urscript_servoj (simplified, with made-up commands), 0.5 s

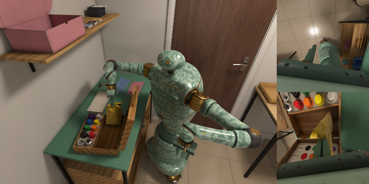R joints 107 49 -78 116 -118 108 68, 477 -170 1006, 13 19 -97, -56 -80 -23, 3. L joints 120 90 -99 136 137 -119 107, 344 369 947, 0 0 -100, 37 -93 0, 41. Torso joints 239. Base. Camera 804 644 1750, -45 -66 -60, -82 57 -2
right: servoj([1.8697, 0.8620, -1.3633, 2.0327, -2.0552, 1.8927, 1.1926])
right: rq_move(247)
left: servoj([2.0919, 1.5782, -1.7214, 2.3671, 2.3844, -2.0701, 1.8694])
left: rq_move(159)
set_torso([0.239])
set_base([0.000, 0.000, 0.0000])

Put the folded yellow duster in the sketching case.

right: servoj([1.8232, 0.7537, -1.4230, 1.9373, -2.1213, 1.8621, 1.2183])
right: rq_move(255)
left: servoj([2.0914, 1.5784, -1.7218, 2.3659, 2.3837, -2.0691, 1.8674])
set_base([0.000, 0.000, -0.0005])
